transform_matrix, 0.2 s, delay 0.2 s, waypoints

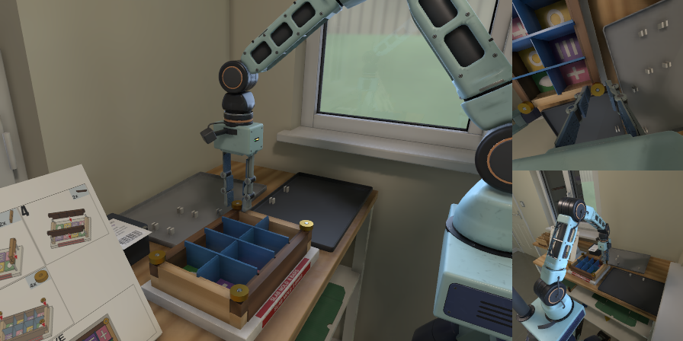R 534 19 882, 0 1 -100, 100 -4 0, 38. Base. Camera 128 668 1237, 45 -82 -35, -87 -49 2
matrix: 0.042 0.999 -0.001 0.534 0.999 -0.042 0.005 0.019 0.005 -0.001 -1.000 0.882; gripper: 0.038
base: 0.000 0.000 0.000

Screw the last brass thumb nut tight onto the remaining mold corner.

matrix: -0.569 0.823 0.004 0.534 0.823 0.569 0.004 0.019 0.001 0.006 -1.000 0.882; gripper: 0.026
base: 0.000 -0.001 -0.001
